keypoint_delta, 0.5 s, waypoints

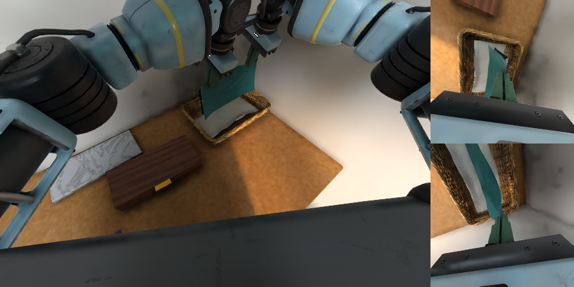R 122 295 543, -13 96 27, -57 -29 77, 2. L -15 298 432, -17 96 22, -58 -28 77, 2. Base. Head -7 56. Camera 507, 0 83 56, 100 0 0

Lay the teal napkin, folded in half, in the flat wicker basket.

R475570534470484540477480531 L475568534478480534471484543 B500500500
